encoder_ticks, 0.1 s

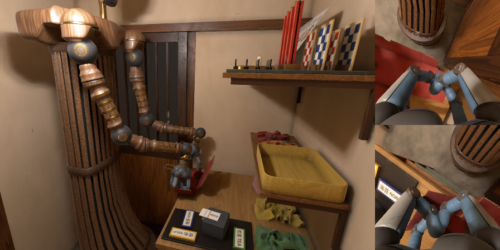R joints -32 14 -9 62 -11 -93 -35, 477 -10 872, -8 -36 -93, 21 90 -37, 125, tips 0 -4 95, 5 5 109, 0 141 160, -14 3 112. L joints 5 4 11 80 -1 -105 -36, 436 337 906, -37 -10 -92, -88 37 31, 108, tips 0 -9 130, -6 -5 145, -1 -137 162, -2 0 165. Torso joints 725. Base. Camera 815 -1073 1624, -25 93 -26, 97 26 2
1681,2202,1950,2757,1923,987,1646,125,0,-4,95,5,5,109,0,141,160,-14,3,112,2101,2089,2174,2953,2035,849,1634,108,0,-9,130,-6,-5,145,-1,-137,162,-2,0,165,725,0,0,2048

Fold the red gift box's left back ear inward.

1670,2228,1944,2703,1915,979,1666,128,0,-9,162,12,2,27,0,140,160,-14,3,24,2081,2094,2154,2938,2032,869,1609,131,0,11,165,12,-2,27,5,-141,160,8,0,156,724,0,0,2048
